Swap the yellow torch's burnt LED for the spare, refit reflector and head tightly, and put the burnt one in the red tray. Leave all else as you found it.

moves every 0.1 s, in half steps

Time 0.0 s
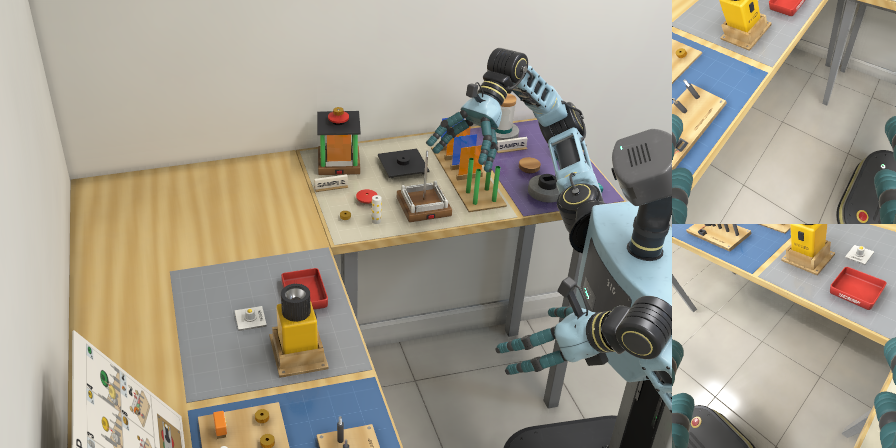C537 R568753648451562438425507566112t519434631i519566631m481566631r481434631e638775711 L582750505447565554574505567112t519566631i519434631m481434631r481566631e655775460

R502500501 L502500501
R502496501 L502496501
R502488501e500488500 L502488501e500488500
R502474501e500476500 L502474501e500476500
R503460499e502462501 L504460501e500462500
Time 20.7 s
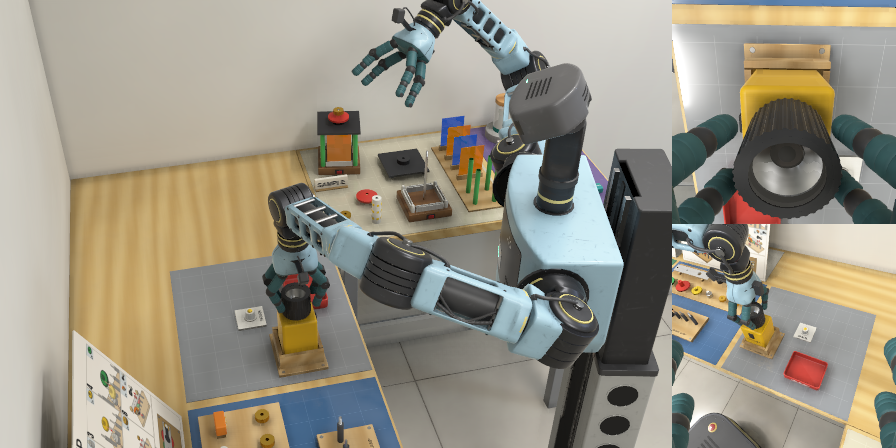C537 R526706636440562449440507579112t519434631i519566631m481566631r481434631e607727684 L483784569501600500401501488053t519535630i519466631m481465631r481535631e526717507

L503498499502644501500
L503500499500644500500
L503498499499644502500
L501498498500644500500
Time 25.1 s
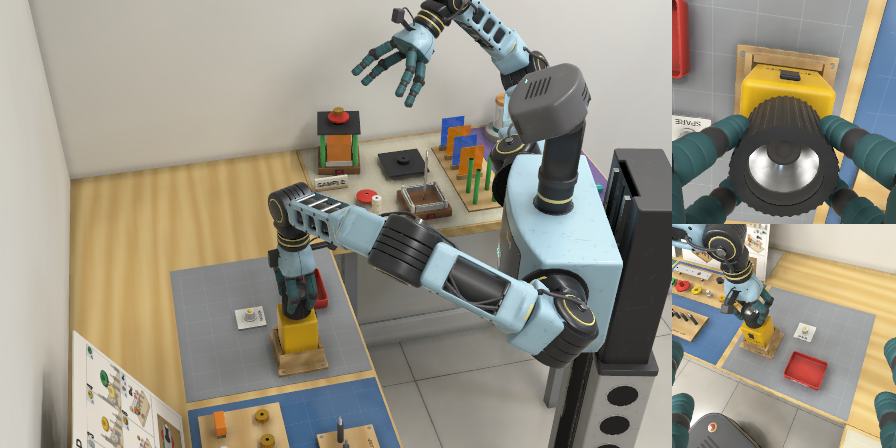C537 R526706636440562449440507579112t519434631i519566631m481566631r481434631e607727684 L482784569499600500535500406038t519527630i519473630m481474630r481526630e529709511

hold
Lt500487497i501521494m501519494r501480494
L505498497501504498500t500496499i500507498m500507498r500493498
L505498497501506498500t500501500i500499500m500499500r500501500
L505498497500514500500t500503500i500497500m500497500r500503500
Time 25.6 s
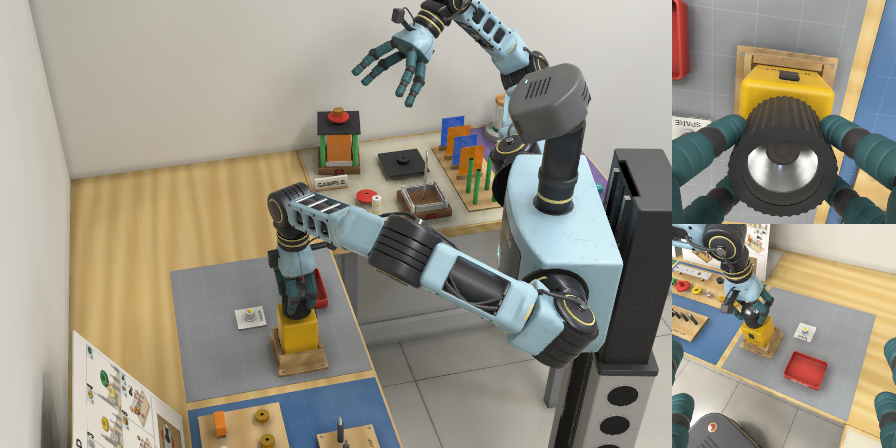C537 R526706636440562449440507579112t519434631i519566631m481566631r481434631e607727684 L482784569500600500534500406041t519528630i519471631m481472631r481527630e529709511

L505498497500554500500t500505500i500496500m500496500r500505500
L504498499500598500500t500507500i500495500m500493500r500508500
L503500499500630500500t500505501m500493500r500508501
L501500498500642500500r500504501
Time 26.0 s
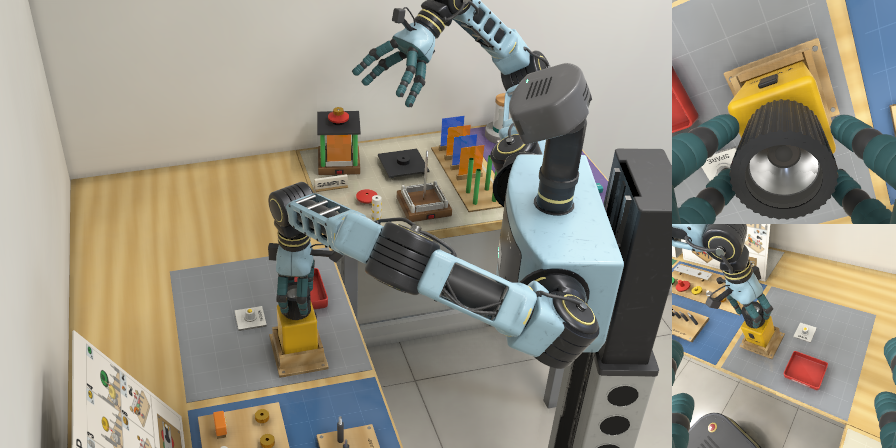C537 R526706636440562449440507579112t519434631i519566631m481566631r481434631e607727684 L483784569500600500488500401052t519534630i519466631m481466631r481534631e528711509

L501500498500646500500m500499500
L503500497500646500500
L503498497500644500500
L503498499500644500500
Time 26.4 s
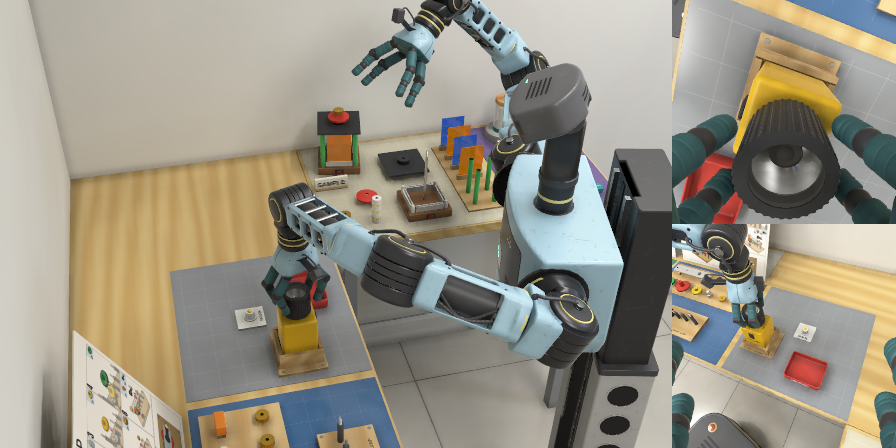C537 R526706636440562449440507579112t519434631i519566631m481566631r481434631e607727684 L483784569500600500415500447053t519535631i519465631m481465631r481535631e526715507

L503498499500644500500e494516498
L503500499500644500500
L503500497500646500500
L503500497500646500500
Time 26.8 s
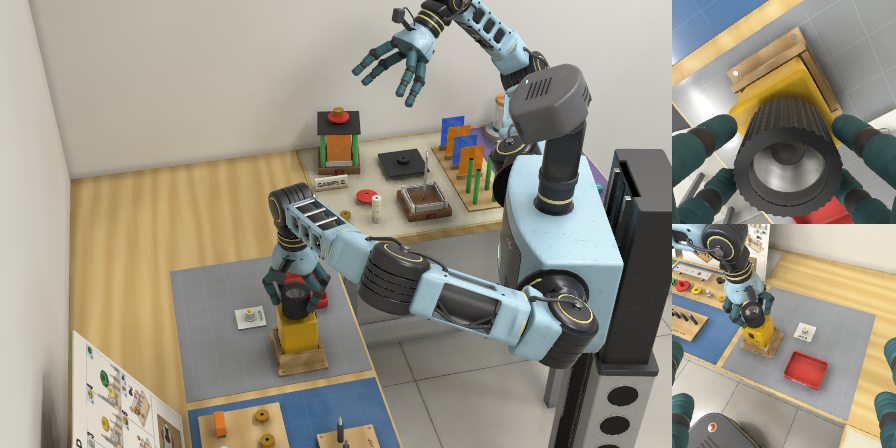C537 R526706636440562449440507579112t519434631i519566631m481566631r481434631e607727684 L483784569500600500409501541053t519535631i519465631m481465631r481535631e525718506

L501498498500646500500
L501500498500644500500
L501498498502644501500
L503500497502644501500
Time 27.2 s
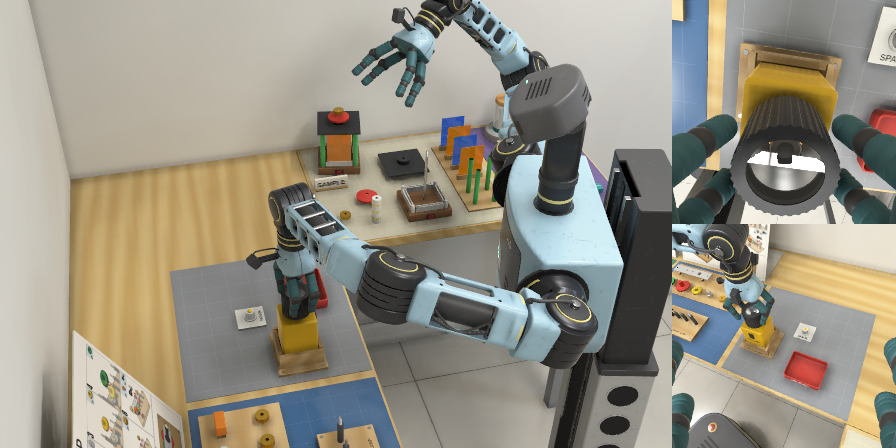C537 R526706636440562449440507579112t519434631i519566631m481566631r481434631e607727684 L483784569500600500474500597053t519535631i519465631m481465631r481535631e524722505

L503498497502644501500e495512496
L503500499500644500500
L503498499500644500500
L503498499500638500500
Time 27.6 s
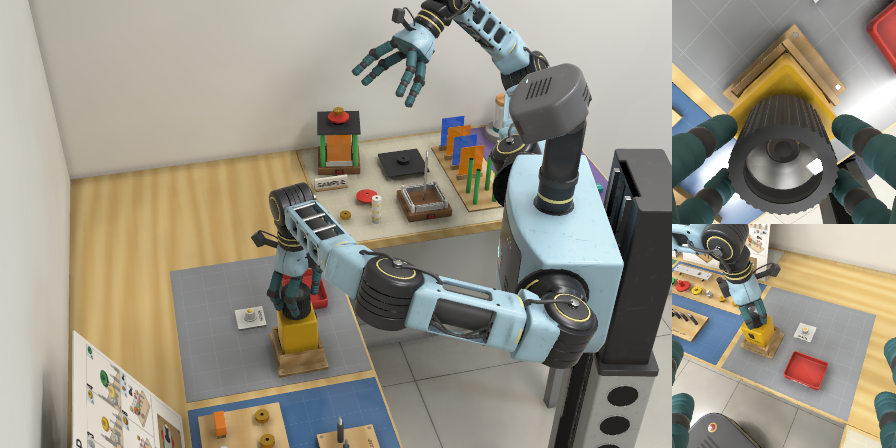C537 R526706636440562449440507579112t519434631i519566631m481566631r481434631e607727684 L483784569500600500548500587053t519535631i519465631m481465631r481535631e523724504

L503500499500596500500
L501500498500550500500
hold
L503498497
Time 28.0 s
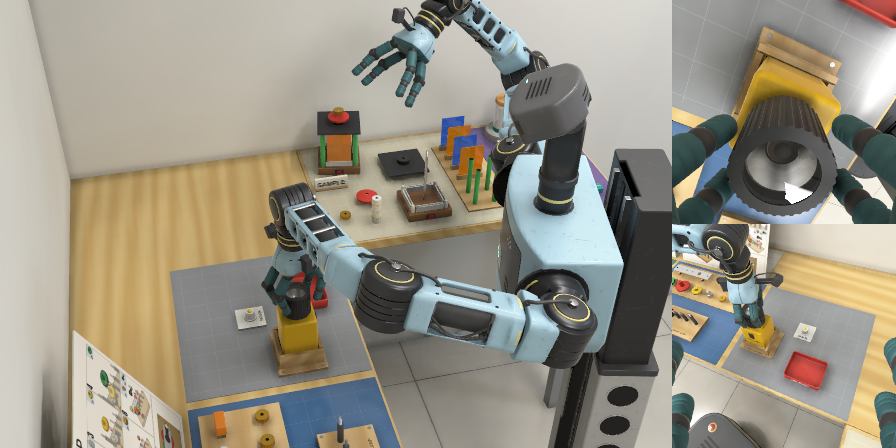C537 R526706636440562449440507579112t519434631i519566631m481566631r481434631e607727684 L483784569500600500581500559053t519535631i519465631m481465631r481535631e523725504

hold
hold
L501500498500498500500t499495500i500505500m500505500r500495500
L501500498
L503500499500496500500t500495500i500505500m500505500r500495500
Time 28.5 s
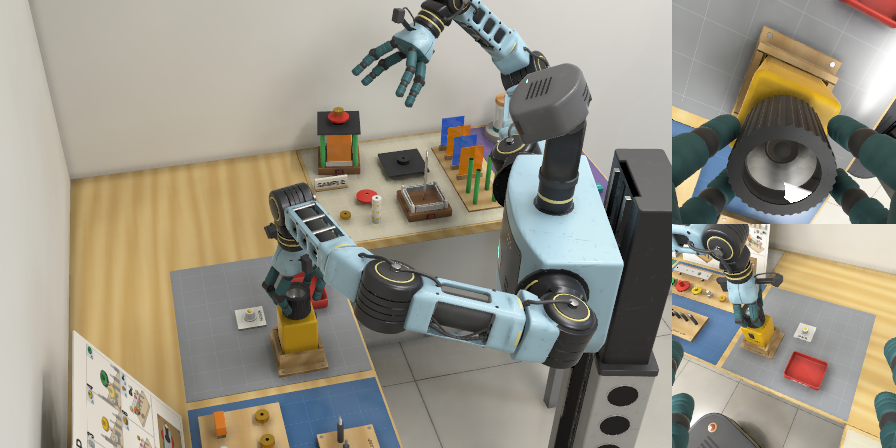C537 R526706636440562449440507579112t519434631i519566631m481566631r481434631e607727684 L483784569500600499580500560047t518531631i519468631m481468631r481532631e523725504

L503498497502488501500t500495500i500505500m500505500r500495500
L503498497502448501500t500496500i500500501m500505500r500495500
L503498497500404500500t500495499i500508499m500508499r500491498e505484506
L503498497500370500500t500483495i500528491m500526492r500474491
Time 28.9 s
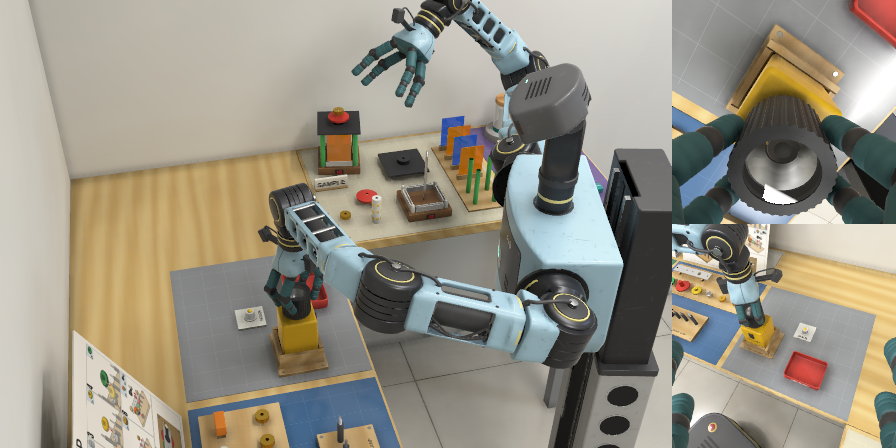C537 R526706636440562449440507579112t519434631i519566631m481566631r481434631e607727684 L483784569500600500562500579042t519528631i519470631m481472631r481527631e523725504

L503498499499358502500t500472489i500542480m500539482r500461481
L503496497499356502500t500474490i500539482m500536483r500464483
L503496497500354500500t500478492i500533486m500530487r500469486
L503496497500354500500t499481494i500530489m500527490r500472489
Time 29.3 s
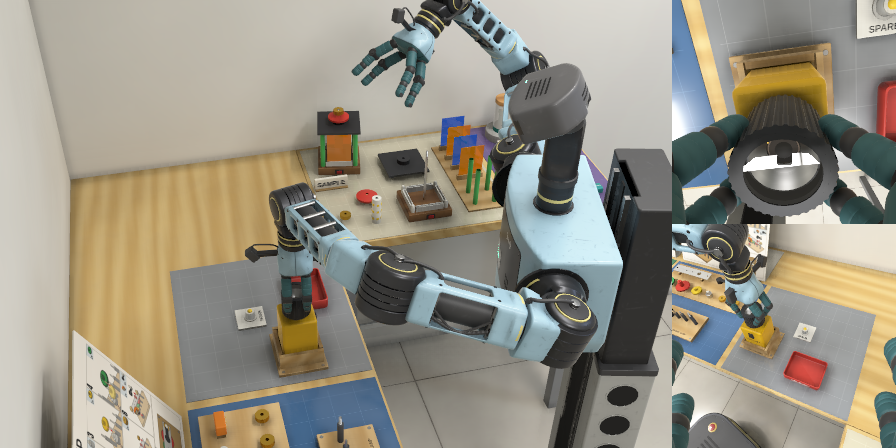C537 R526706636440562449440507579112t519434631i519566631m481566631r481434631e607727684 L483784569500600500480500598038t519526630i519473631m481475630r481525631e524722505

L503496497500354500500t499483495i500527490m500524491r500475490
L503496497499356502500t499484495i500525491m500522492r500477491
L503498497499356502500t499485496i500524492m500521493r500478492
L503496497500356500500t499485496i500523492m500520493
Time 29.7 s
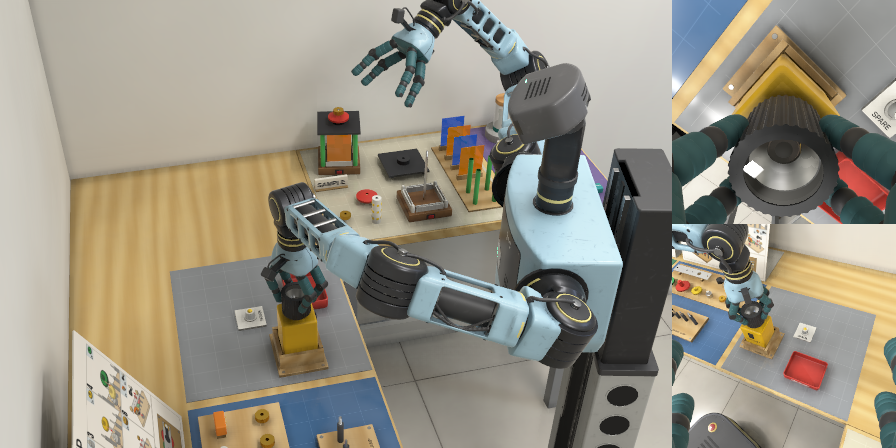C537 R526706636440562449440507579112t519434631i519566631m481566631r481434631e607727684 L483784570500600500417500556038t519527630i519473631m481475630r481525631e524719505

L504498495500354500500r500478493e508478513
L504498495500354500500
L504498495498354499500
L505498497498356499500
